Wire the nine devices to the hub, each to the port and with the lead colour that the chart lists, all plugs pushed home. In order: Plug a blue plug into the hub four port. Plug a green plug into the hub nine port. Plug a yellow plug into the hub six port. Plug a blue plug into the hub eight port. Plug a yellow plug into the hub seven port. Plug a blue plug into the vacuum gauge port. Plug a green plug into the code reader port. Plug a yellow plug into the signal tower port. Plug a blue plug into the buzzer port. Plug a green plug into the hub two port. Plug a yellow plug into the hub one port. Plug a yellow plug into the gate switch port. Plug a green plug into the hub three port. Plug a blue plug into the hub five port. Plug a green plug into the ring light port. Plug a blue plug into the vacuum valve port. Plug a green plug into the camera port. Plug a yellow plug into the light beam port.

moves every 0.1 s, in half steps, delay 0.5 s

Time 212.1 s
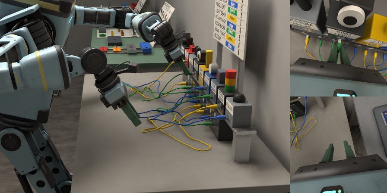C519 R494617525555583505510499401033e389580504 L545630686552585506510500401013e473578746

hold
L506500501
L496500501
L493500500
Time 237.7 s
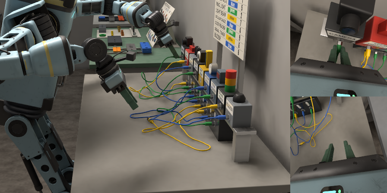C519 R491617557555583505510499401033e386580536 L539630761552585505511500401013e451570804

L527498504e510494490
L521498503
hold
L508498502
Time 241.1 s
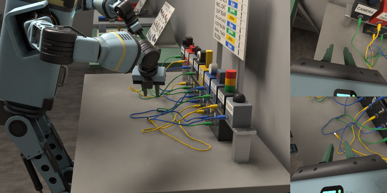C519 R505628616504583555600500492033e442564541 L500618778554584506511500401033e411567824

R499532506 L477500520
R498512501499500498500 L493500507
hold
hold
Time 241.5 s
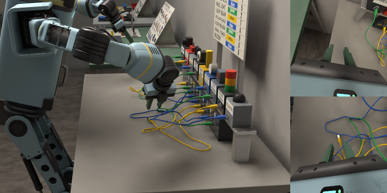C519 R506646625479583552593501537033e461569553 L480617794555583506511500401033e380570824

hold
hold
hold
R497506517500502500494
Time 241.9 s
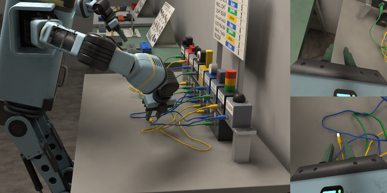C519 R505655626477583552592500540033e463574555 L474617799556583506511500401033e370571821

R491512530
R492524524
R496530512
R501522504
hold
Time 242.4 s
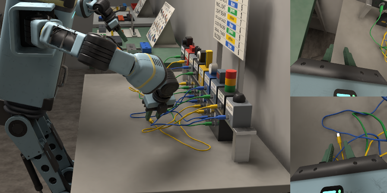C519 R505655626478583551592500540033e463574555 L474617799555583506511500401033e371571821

R498506501498500501473
hold
R497506499
hold
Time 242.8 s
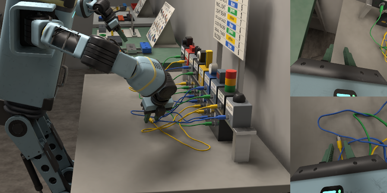C519 R504660631478583552592500539032e465576558 L474617799555583506511500401033e371571821

hold
R508496476
R516482453
R520446448e482472481
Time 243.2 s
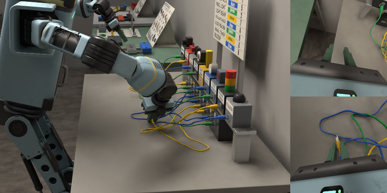C519 R505660631479583552592499539013e465576558 L474617799555583506511500401033e371571821

R517412462500502500500e477456477
R513398491500516500500e474454476
R508408519498532501500
R509432538498548501500
R510458547500562500500e481466486
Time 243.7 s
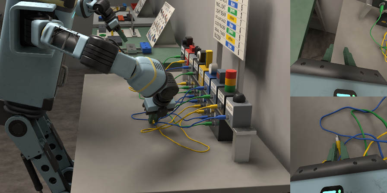C519 R506659626478583551592500539013e464576556 L474617799555583506511500401033e371571821

R511474548500564500500e492464496 L500500500
R511482541500558500500e499468503
R510490537500552500500
R509492535500548500500
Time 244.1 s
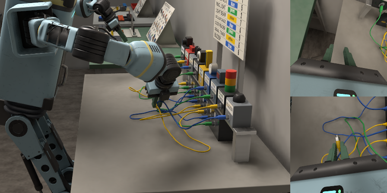C519 R509639623485583553596500527013e458566551 L474617799556583506511500401033e371570821

R506492534500546500500e518478519
R508492533500546500500e520492518
R508492533498546501500e522508519
R508492533498548501500e526520521
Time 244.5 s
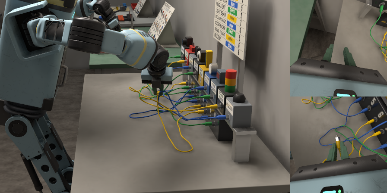C519 R511632633509584554599501483013e456559550 L474617799555583506511500401033e371571821

R512490535500554500500e533530528
R512492540500560500500e546542539
R521488546500566500500e555548557
R541490554501576502500e571538590
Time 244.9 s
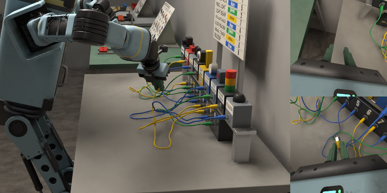C519 R513630640527584547587500450013e460555554 L474617799555583506511500401033e371571821

R564494558503574501500e572516610
R584508545500552500500e556510597
R591510528500528500500e535508570
R576510512500512500500
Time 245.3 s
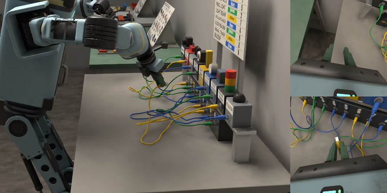C519 R515629648542585532561500420012e467561560 L474617799555583506511500401033e371571821

R550506502
R524502500
hold
hold
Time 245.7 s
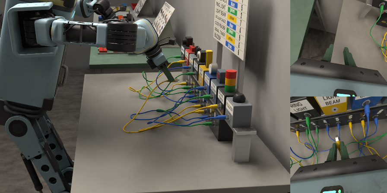C519 R528628660551585509516501401012e481567580 L474617799555583506511500401033e371571821

hold
hold
R512500497
R524498496
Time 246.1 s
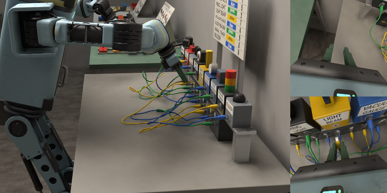C519 R540629662552585506511501401012e484568587 L474617799555583506511500401033e371571821

R525498498
R526498499499500498500
R522498500
R516498502
R514500503
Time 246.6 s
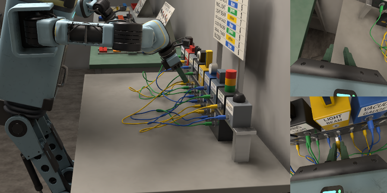C519 R540629662552585506511501401012e484568587 L474617799556583506511500401033e371571821

R513500501
R510500500
hold
hold
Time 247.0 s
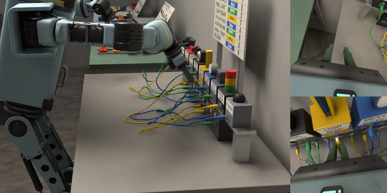C519 R546629661552585506511500401012e485568589 L474617799555583506511500401033e371571821

R514500500
R519498499
R524498500
R527498501
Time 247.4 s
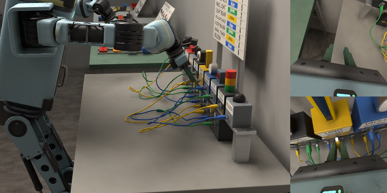C519 R548629662552585506511500401013e485569590 L474617799556583506511500401033e371571821

hold
hold
R513496498
R503496498
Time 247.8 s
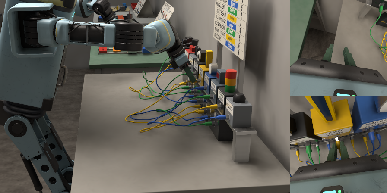C519 R548629662551586506511500401012e486569590 L473617799556583506511500401033e371571821

R502496499
R502498499
hold
hold
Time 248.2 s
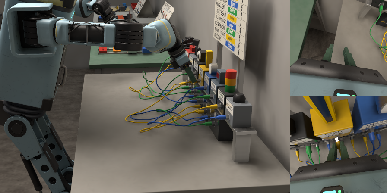C519 R548629662550587505511500401012e486569591 L473617799556583506511500401033e371571821

hold
R504496499498502501500
R506494498
R511494498500502500500
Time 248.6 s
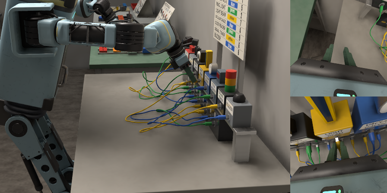C519 R548629662552585506511500401012e486569590 L474617799556583506511500401033e371571821

R516494499
R519496499
R524496500
R526498499
R526498499
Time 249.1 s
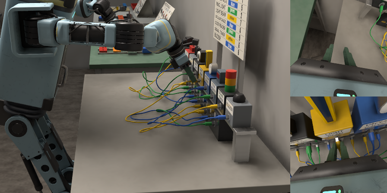C519 R548629662551586505510500401012e486569591 L474617799556583506511500401033e371571821

R530498499e502494511
R504504499500500500500
R502502499501500497500
hold
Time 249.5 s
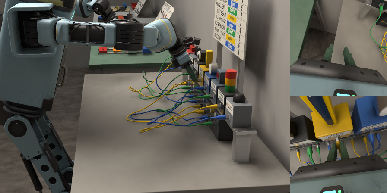C519 R550628662549587505510500401013e486569592 L473617799556583506511500401033e371571821

hold
hold
hold
R501498497499502496500
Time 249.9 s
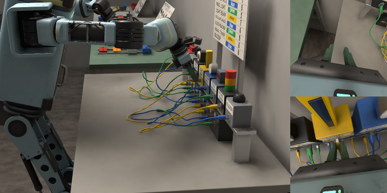C519 R550628662548587505510500401013e486568592 L473617799556583506511500401033e370571821

R498498497
R496498498
hold
hold
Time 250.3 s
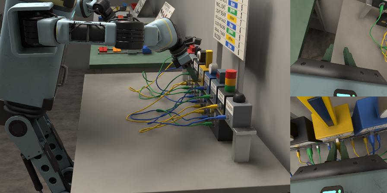C519 R550629662549587505510500401012e486568592 L474617799556583506511500401033e371571821

R499500498500500500500
hold
hold
hold
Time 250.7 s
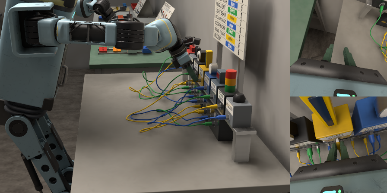C519 R550628662551586505510500401012e486568591 L474617799555583506511500401033e371571821

R500500500500500500500
hold
hold
hold
R500500500500500500514
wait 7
R494494499500500500507
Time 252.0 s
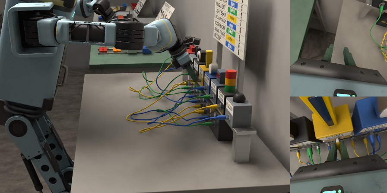C519 R550628662551586506510500401012e486568591 L474617799555583506511500401033e371571821

R481476496498502501500
R462456494
R441448492
R423452489499500503500
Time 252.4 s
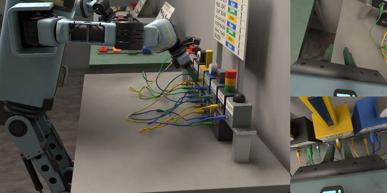C519 R550628662551586506510500401026e486568591 L474617799555583506511500401033e371571821

R406464479500500510500e481472457
R395474467499500520500e475472452
R388474455497500528500e472476451
R383470452498500533500e468476449
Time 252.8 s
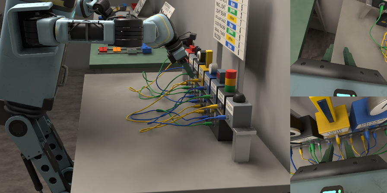C519 R544622661551586505510500400033e485565589 L474617799556583506511500401033e371571821

R390474451496500534500
R404472459496500529500
R428480469497500524500
R451488478498500516500
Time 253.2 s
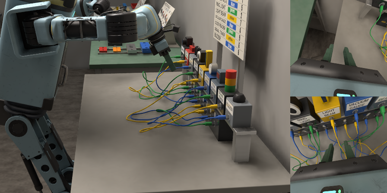C519 R523614655543590504510500400033e480559579 L474617799556583506511500401033e371571821

R475494488500500510500
hold
hold
hold
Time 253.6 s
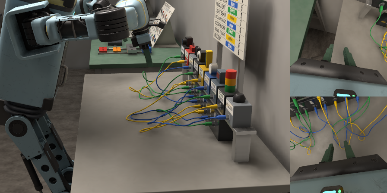C519 R501608646523597502510500401033e474555569 L474617799556583506511500401033e371571821

hold
hold
hold
hold
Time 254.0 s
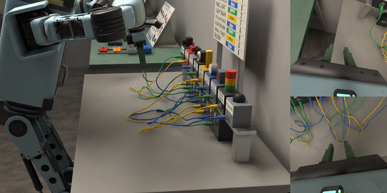C519 R496607643517599502510500401033e471555566 L474617799555583506511500401033e371571821

hold
hold
hold
hold
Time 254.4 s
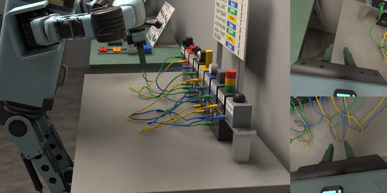C519 R496607643517599502510500401033e472555566 L474617799555583506511500401033e371571821

hold
hold
hold
hold
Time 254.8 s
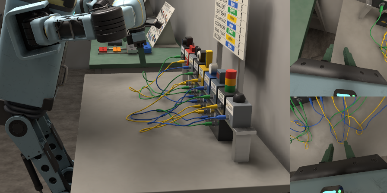C519 R496607643517599502510500401033e472555566 L474617799555583506511500401033e371571821

done
